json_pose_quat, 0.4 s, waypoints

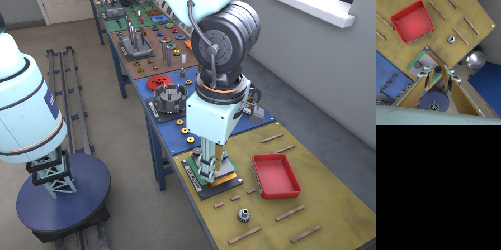R 541 -639 91, 0 0 -100, -80 -60 0, 29. Camera 344 -944 584, 29 66 -69, 92 -40 0
{"arm": {"position": [0.541, -0.639, 0.091], "rotation": [0.003, -0.895, 0.446, 0.000], "gripper": 0.029}}

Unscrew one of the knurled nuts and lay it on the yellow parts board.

{"arm": {"position": [0.541, -0.639, 0.092], "rotation": [0.002, -0.696, 0.718, -0.001]}}
